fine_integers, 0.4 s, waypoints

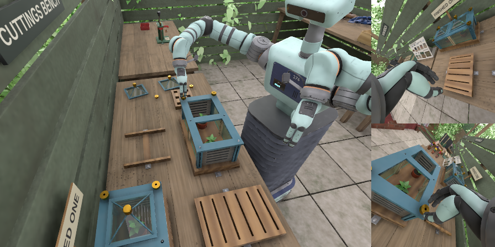R 529 -214 190, 0 -1 -100, 43 90 0, 22, tips 12 22 104, 20 57 105, 5 57 105. L 429 259 293, 0 0 -100, -82 -57 0, 17, tips 13 -24 105, 20 -54 105, 5 -54 105. Base. Camera 846 443 690, -32 -65 -69, -89 45 -1
52920,-21403,18976,6838,30619,-86,2240,1208,2173,10421,1996,5656,10527,470,5690,10503,42895,25878,29317,-27792,14558,8,1707,1305,-2440,10489,1956,-5397,10485,539,-5418,10493,0,0,0

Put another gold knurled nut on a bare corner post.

53770,-26544,20903,7966,30368,19,3457,1255,1523,10425,1977,6359,10529,470,6217,10495,42857,25925,29316,-27784,14553,1,1702,1303,-2451,10489,1954,-5403,10483,537,-5425,10490,-19,-9,-1
